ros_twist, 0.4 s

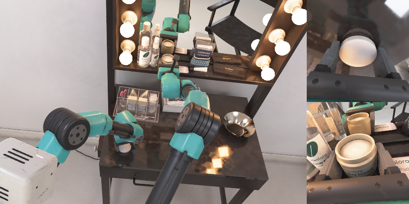R 834 -437 327, 99 -9 -7, -9 -100 0, 64. L 564 -228 22, 0 0 -100, -23 97 0, 66. Camera -173 -165 1173, 66 -15 -74, -11 -99 11

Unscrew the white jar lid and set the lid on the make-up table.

right_twist: {linear: {x: 0.000, y: 0.000, z: 0.000}, angular: {x: 0.00, y: 0.00, z: 0.00}}
right_gripper: {position: 0.050}
left_twist: {linear: {x: 0.002, y: 0.001, z: -0.031}, angular: {x: 0.00, y: 0.00, z: 0.00}}
left_gripper: {position: 0.052}
